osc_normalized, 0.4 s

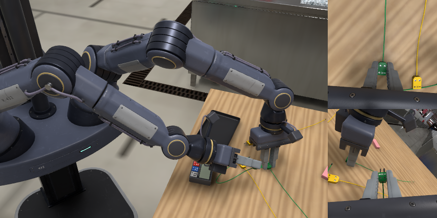R 564 381 91, 52 78 -35, 73 -19 66, 15. L 546 478 14, 19 -6 -98, -30 -95 0, 16. Camera 898 -120 726, -65 43 -63, 55 83 0

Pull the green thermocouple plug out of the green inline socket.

[0.000, 0.000, 0.000, 0.000, 0.000, 0.000, 1.00, 0.001, 0.002, 0.002, 0.000, 0.000, 0.000, 0.39]
